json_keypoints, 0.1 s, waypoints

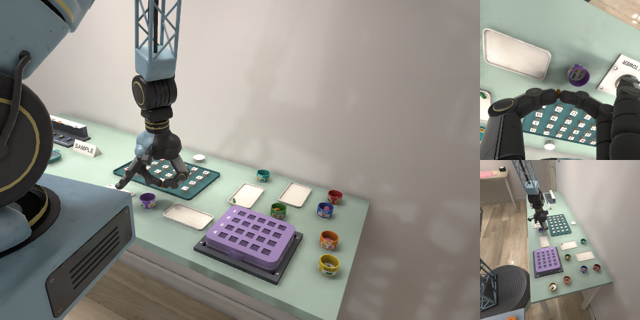R 567 63 64, 8 2 -100, -13 99 1, 3, tips 0 -17 158, 30 111 168, 0 9 160, -30 113 166. Camera -148 -350 552, 87 23 -44, 29 -96 6
{"arm": {"points": [557.1, 61.1, 183.3, 568.4, 52.2, 63.6, 565.3, 74.7, 63.8], "thumb": [0.0, -16.6, 157.9], "index": [30.3, 111.3, 167.9], "middle": [0.0, 9.4, 159.9], "ring": [-30.3, 113.4, 166.4]}}

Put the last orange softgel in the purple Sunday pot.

{"arm": {"points": [533.1, 103.4, 156.4, 545.5, 94.7, 36.9, 542.4, 114.8, 36.9], "thumb": [0.0, -15.2, 156.4], "index": [30.3, 116.9, 163.1], "middle": [0.0, 5.9, 158.2], "ring": [-30.3, 113.8, 166.0]}}
